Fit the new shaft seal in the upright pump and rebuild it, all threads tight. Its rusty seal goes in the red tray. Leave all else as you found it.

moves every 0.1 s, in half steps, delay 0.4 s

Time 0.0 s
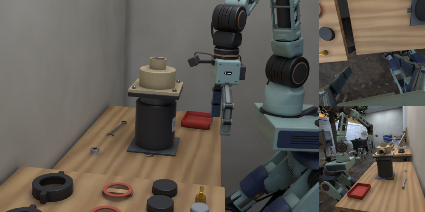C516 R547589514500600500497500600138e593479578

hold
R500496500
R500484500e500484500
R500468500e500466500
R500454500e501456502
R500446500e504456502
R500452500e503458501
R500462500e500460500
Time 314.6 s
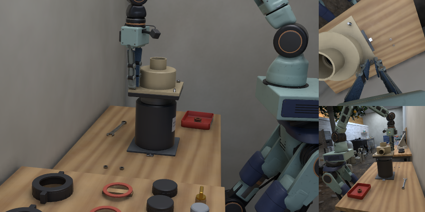C516 R485580591500600500462500407014e561468609

R502500499500568500500
R502500499500596500500
R501500497500606500500
R499500498500606500500
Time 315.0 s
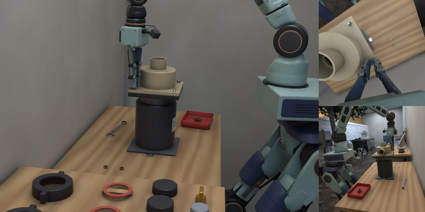C516 R485580591500600500462500407012e561468609

R499500498500606500500
R499500498500606500500
R499500498500608500500
R499500498500608500500
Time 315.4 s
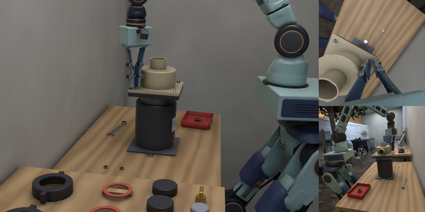C516 R485580591500600500415499448012e561467605

R499500498500610500500
R499500498500608500500
R499500498500608500500
R499500498500604500500
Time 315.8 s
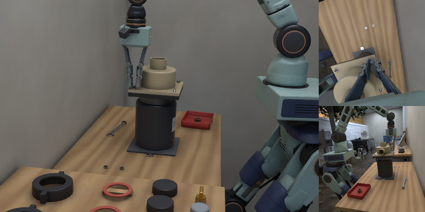C516 R485580591500600500403500524012e561466599

R499500498500606500500
R497500499500608500500
R497500499498608501500e502502468
R498500501498606501500
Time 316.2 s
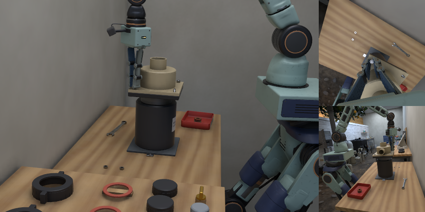C516 R485580591500600500451500587012e562466594

R498500501500610500500
R498500501500608500500
R498500501500606500500
R498500501502608499500
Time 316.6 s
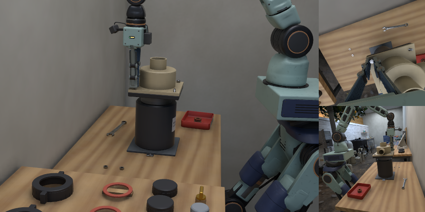C516 R485580591500600499528501596012e562466588

R498500501502606499500
R498500501500608500500
R500500500500606500500
R500500500500606500500
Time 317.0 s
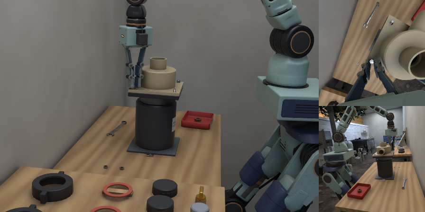C516 R485580591500600499589501545012e562467582

R500500500500608500500
R500500500502584499510
R500500500502540499508
hold
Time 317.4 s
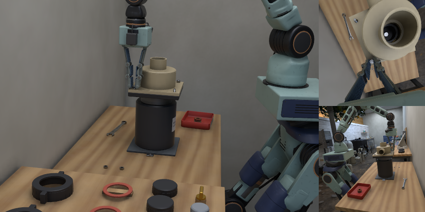C516 R485580591500600499595500468012e561468577

R501500502
R501500502500476500500
R500500500500434500500
R500500500500402500500
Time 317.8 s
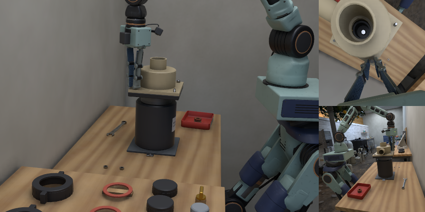C516 R485580591500600499561500421020e561470572

R500500500500394500500
R500500500500394500500
R500500500500394500500
R500500500500394500500
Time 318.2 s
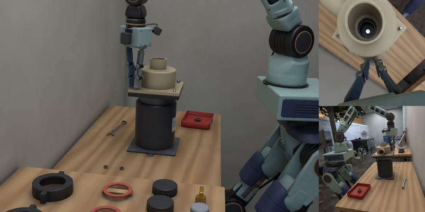C516 R485580591500600499578500437020e561469574

R500500500500394500500
R500500500500392500500
R500500500500394500500
R500500500500394500500
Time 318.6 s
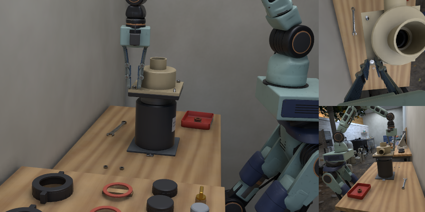C516 R485580591500600500599500512020e561468580

R500500500500392500500
R500500500500394500500
R500500500500394500500
R500500500500392500500
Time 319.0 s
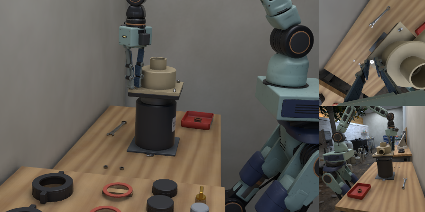C516 R485580591500600500561500579020e562467586

R500500500500392500500
R500500500500394500500
R500500500500394500500
R500500500500394500500
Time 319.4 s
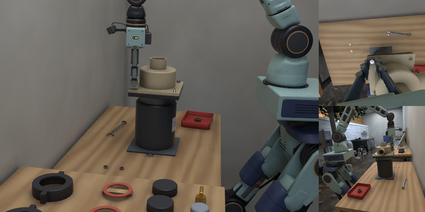C516 R485580591499600500485500599020e562466591

R500500500500392500500
R500500500500392500500
R500502500500392500500
R500502500500394500500
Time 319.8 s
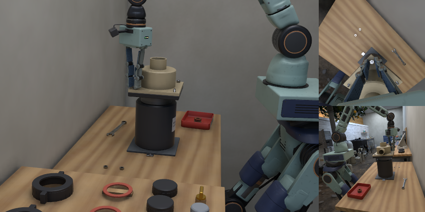C516 R485580591499600500418499557020e562466597

R500500500500392500500
R500500500500392500500
R500500500500394500500
R500500500500418500500e500502512
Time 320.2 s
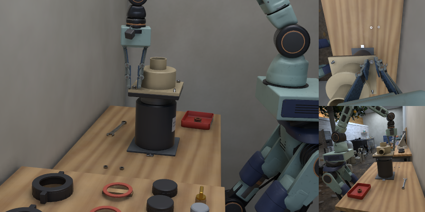C516 R485580591499600499402499481020e561467602

R500500500500460500500
hold
hold
hold
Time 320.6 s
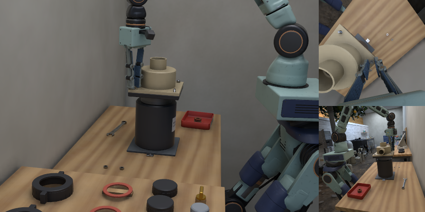C516 R485580591500600499446499416020e561468608

R500500500500500500480
hold
hold
hold
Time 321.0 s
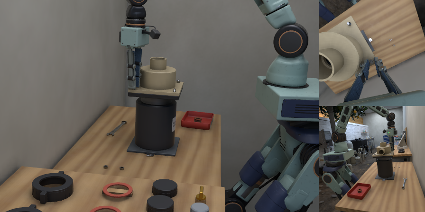C516 R485580591500600499462499407020e561468608

hold
hold
R499500498500524500500
R499500498500568500500
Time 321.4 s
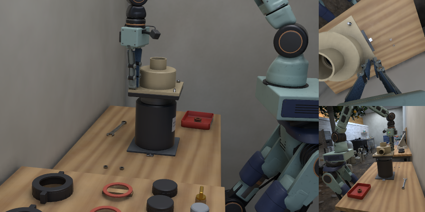C516 R485580591500600499462499407012e561468608

R499500498500598500500
R499500498500604500500
R499500498500608500500
R499500498500608500500
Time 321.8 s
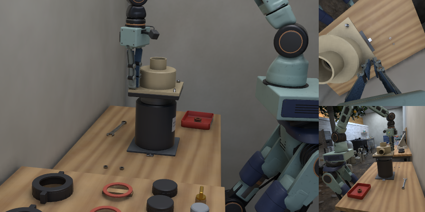C516 R485580591500600500449500414012e561468608

R499500498500606500500
R499500498500608500500
R499500498500608500500
R499500498500606500500
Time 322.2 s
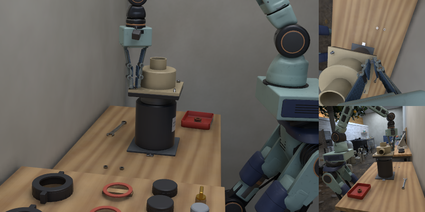C516 R485580591500600499403500475012e561467602

R499500498500608500500
R499500498500608500500
R499500498500606500500
R499500498500608500500
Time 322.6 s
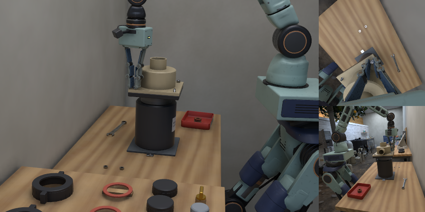C516 R485580591500600499415500552012e561466597

R499500498500610500500
R497500499500608500500
R498500501500606500500
R498500501500608500500
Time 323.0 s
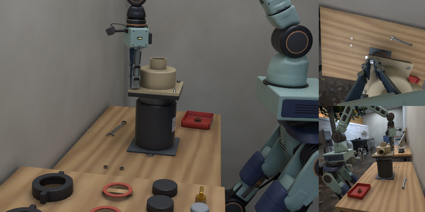C516 R485581591500600500478500598012e562466592

R498500501500606500500
R498500501500606500500
R498500501500610500500
R500500500500608500500
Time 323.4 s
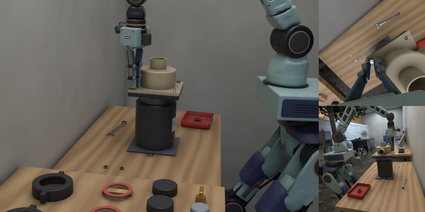C516 R485581591500600500557501582012e561467586

R500498500500606500500
R500498500500606500500
R500498500500606500500
R500498500502606499500
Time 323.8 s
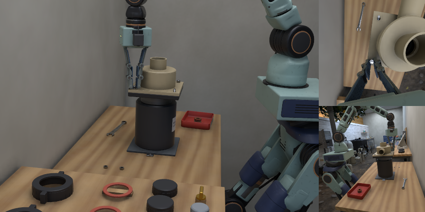C516 R485581591500600499599500516012e561468581

R500498500502582499510
R500498500500540500508
hold
hold
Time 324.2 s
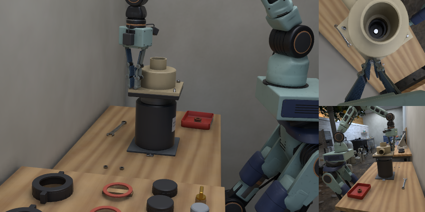C516 R485581591499600499580500440012e561469575

R500502500502474499500
R500502500500432500500
R500500500500402500500
R501500502501394502500
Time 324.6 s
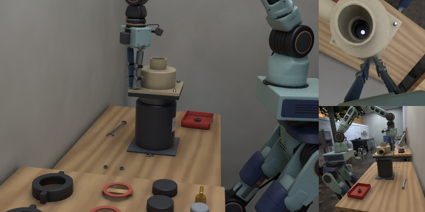C516 R485580591499600499561500420020e561470572

R500500500501394502500
R500500500500394500500
R500500500500394500500
R500500500500394500500
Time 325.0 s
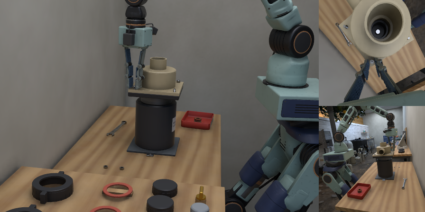C516 R485581591500600500593500463020e561469576

R500500500500394500500
R500500500500394500500
R500500500500392500500
R500500500500392500500
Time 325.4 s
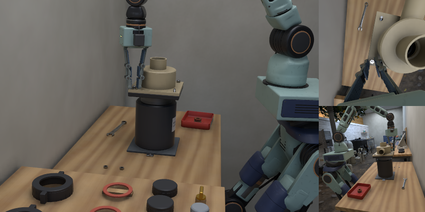C516 R485581591499600500591501541020e562467582

R500500500500392500500
R500500500500394500500
R500500500500394500500
R500500500500392500500
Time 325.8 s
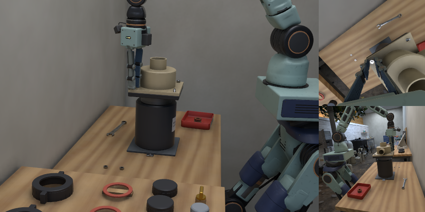C516 R485581591499600499534501594020e562466588

R500500500500392500500
R500500500500392500500
R500500500500392500500
R500500500501394502500e500500516
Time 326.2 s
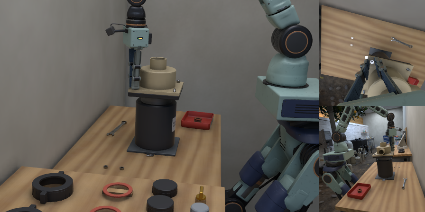C516 R485581591499600499456500590020e561466593

R500500500501394502500
R502500499500392500500
R501502502500392500500
R500502500500394500500
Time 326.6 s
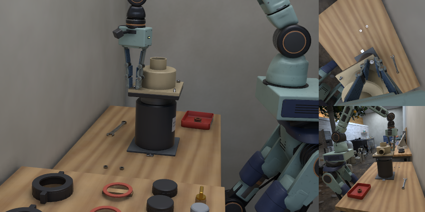C516 R485581591500600499405500531020e561467599

R500500500500392500500
R499498498500392500500
R500500500500418500500
R500500500500460500500
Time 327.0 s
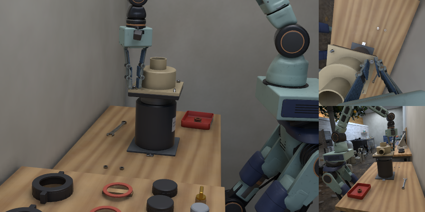C516 R485581591499600499412499453020e561467603

R500500500500490500500
hold
hold
R500500500500502500480
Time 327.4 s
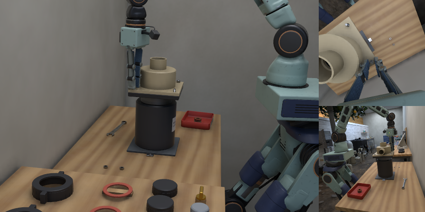C516 R485581591500600500461499408020e560468609

hold
R500500500500500500500
hold
hold
hold
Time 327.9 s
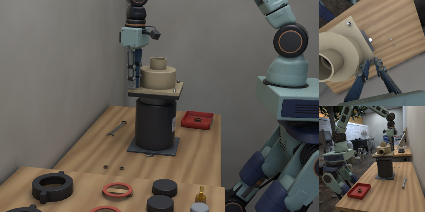C516 R485581591500600500462499408017e560468609

R499500498500524500500
R499500498500568500500
R499500498500598500500
R499500498500606500500
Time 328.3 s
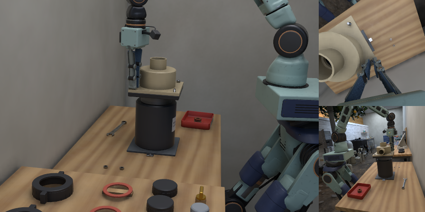C516 R485581591500600500462500408012e560468609

R499500498500606500500
R499500498500606500500
R499500498500606500500
R499500498500608500500
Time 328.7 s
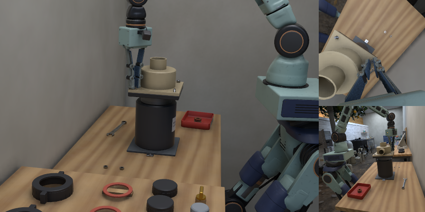C516 R485581591500600499420500440012e561468606

R499500498500608500500
R499500498500608500500
R499500498500606500500
R499500498500608500500
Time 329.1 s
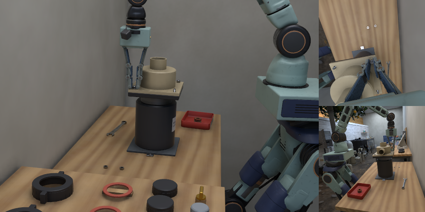C516 R485581591500600499401500516012e561467600

R500500500500606500500
R500500500500608500500
R500500500500606500500
R500500500500608500500
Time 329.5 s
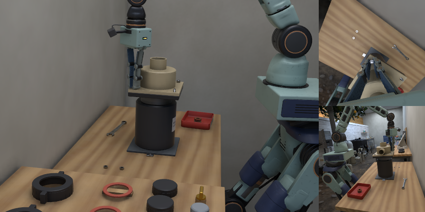C516 R485581591500600499443500582012e561466595

R500500500500606500500
R500500500500610500500
R500500500500608500500
R500500500500610500500
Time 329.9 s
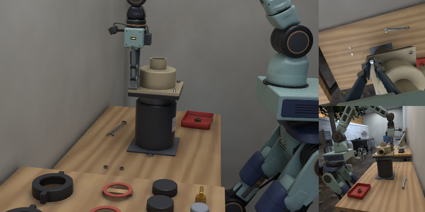C516 R485581591499600500520500598012e562466589

R500500500500608500500
R500500500500606500500
R500500500500586500500
R500500500500542500500
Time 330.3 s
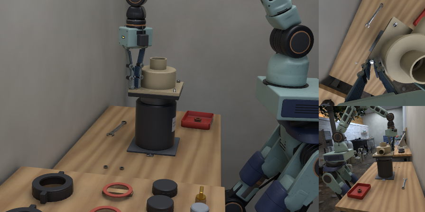C516 R485581591500600500585501552012e561467584

R500500500500510500500
hold
hold
R500500500500500500510
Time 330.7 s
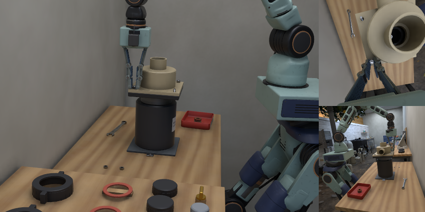C516 R485581591500600500599500488012e561468579

R500500500500500500508
hold
hold
R500494500
R500482500
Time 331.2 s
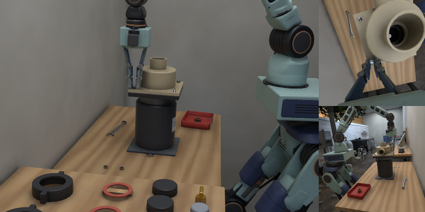C516 R485581591500600500599500487012e561468579

R500472500500496500500
R499468498500488500500
R498468492500478500500
R497470483500470500500
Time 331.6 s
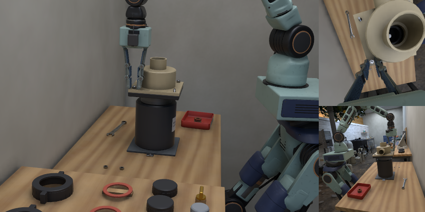C516 R485581591500600500599500487020e561468579

R497480472500466500500
R494492464500464500500
R493510453500464500500
R493528441500464500500
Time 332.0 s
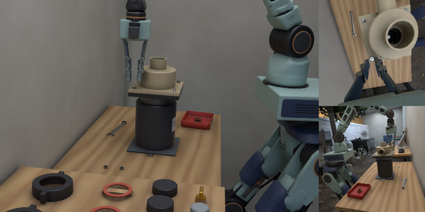C516 R485574590500600500600500495020e564466580

R490540433500464500500
R490546436500464500500
R490548441500464500500
R492554444500464500500e477526474
